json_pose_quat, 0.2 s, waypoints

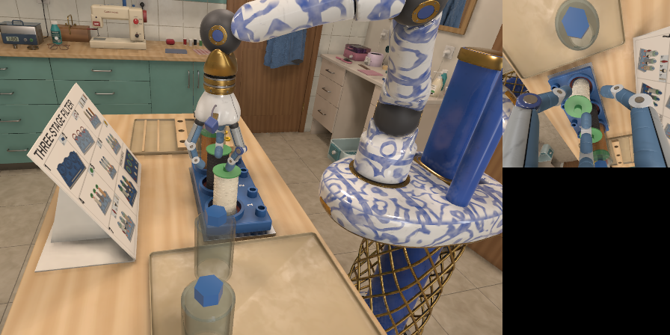R 518 43 214, -1 -1 -100, 66 -75 0, 50, tips 0 -33 147, 29 16 147, -28 16 147. Base. Camera 648 661 552, -28 -83 -49, -96 27 9
{"arm": {"position": [0.518, 0.043, 0.214], "rotation": [0.004, 0.935, 0.354, -0.005], "gripper": 0.050, "thumb": [0.000, -0.033, 0.147], "index": [0.029, 0.016, 0.147], "middle": [-0.028, 0.016, 0.147]}, "base": [0.000, 0.000, 0.000]}

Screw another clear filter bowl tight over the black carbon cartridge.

{"arm": {"position": [0.525, 0.083, 0.211], "rotation": [-0.001, 0.857, 0.515, -0.002], "thumb": [0.000, -0.033, 0.146], "index": [0.029, 0.015, 0.146], "middle": [-0.028, 0.017, 0.147]}}
